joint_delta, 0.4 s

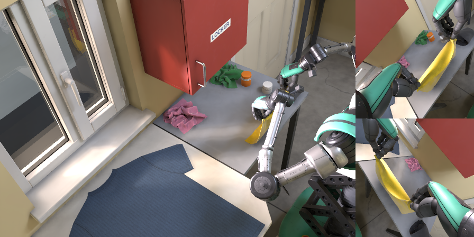R joints 67 51 -52 137 58 -89 49, 403 -85 986, -2 0 -100, 91 42 -2, 0, tips 17 44 123, 22 58 126, 2 55 125, -12 49 122, -27 51 109. L joints 54 52 -39 140 55 -94 46, 398 113 986, -2 0 -100, -93 35 2, 0, tips 14 -47 123, 22 -48 125, 3 -51 126, -13 -47 122, -27 -49 110. Torso joints 233. Base. Camera -88 1105 2169, 48 -48 -73, -77 -63 -9

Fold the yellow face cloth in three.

R467512486511498508510500t505536477i497474488m503487493r500501500l500500500 L462514488515494509516501t508463475i496524487m502515492r500499500l500499500 B500500500
